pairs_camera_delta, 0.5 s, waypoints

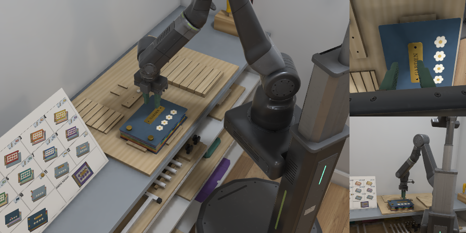R -81 -51 1582, 1 72 69, 85 36 -38, 34. Base. Camera 1961, -1 -72 -69

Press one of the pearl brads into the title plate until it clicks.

position x=-49 y=-66 z=+96 rotation rx=+0.0 ry=+0.1 rz=-0.1 grip=-10 | base forward=+0 left=+0 turn_left=+0.0
